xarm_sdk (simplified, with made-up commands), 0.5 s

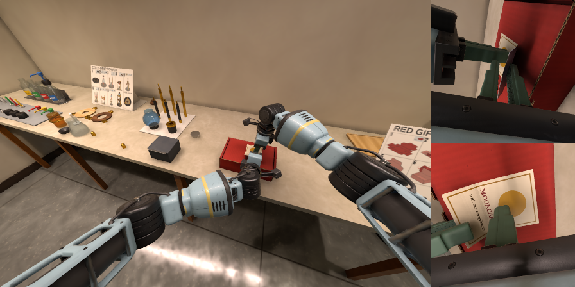R 654 -191 87, 6 8 -100, 94 -33 3, 0. L 605 -172 102, 88 -32 -34, -33 11 -94, 13. Base. Head 0 42. Camera 172 0 570, 74 0 -67, 0 -100 0
right.set_servo_cartesian([653.8, -191.3, 87.3, 178.5, -5.4, 71.0])
right.set_gripper_position(0)
left.set_servo_cartesian([604.8, -172.4, 102.2, -110.2, -0.6, -110.0])
left.set_gripper_position(102)
base.move(0.0, 0.0, 0.0)
head.move(0.0, 42.0)

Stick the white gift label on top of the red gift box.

right.set_servo_cartesian([654.4, -192.2, 85.9, 178.3, -5.5, 71.0])
left.set_servo_cartesian([582.5, -142.8, 114.0, -111.0, -0.6, -110.1])
base.move(-0.1, 0.0, 0.0)
